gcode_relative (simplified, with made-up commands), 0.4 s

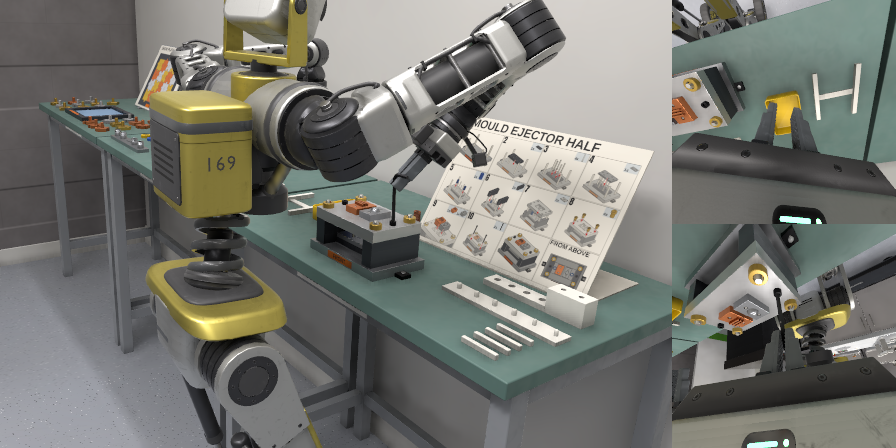R 311 -14 177, -62 22 -75, -32 -95 -1, 6. L 298 300 177, 0 -1 -100, 38 93 0, 21. Base. Camera -421 -959 488, 51 80 -32, 85 -52 4

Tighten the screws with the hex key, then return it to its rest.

T1 G91 G1 X0.2 Y0.1 Z4.2 A-0.3 B0.3 C0.4 S0.5
